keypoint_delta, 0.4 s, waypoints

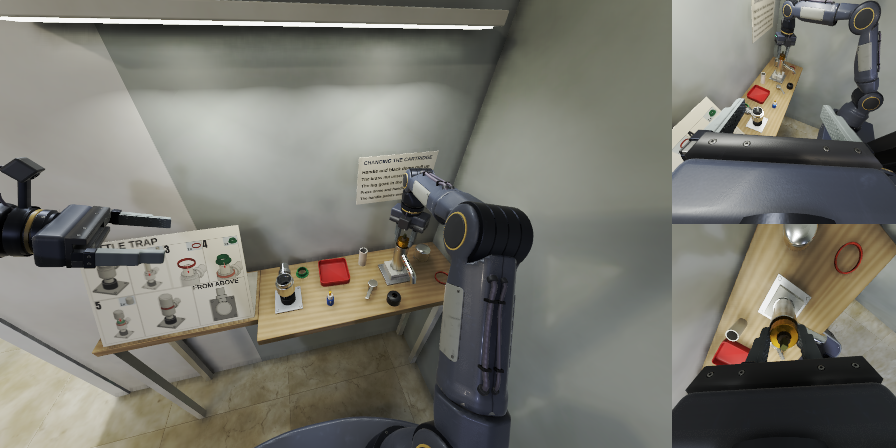R 231 514 564, 0 100 0, 77 0 -63, 39. L -307 259 291, 82 43 39, 48 -12 -87, 110. Base. Camera 684, 0 62 79, 100 0 0

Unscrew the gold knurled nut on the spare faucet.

R501500499524500459473501542 L500500500500500500500500500 B500500500
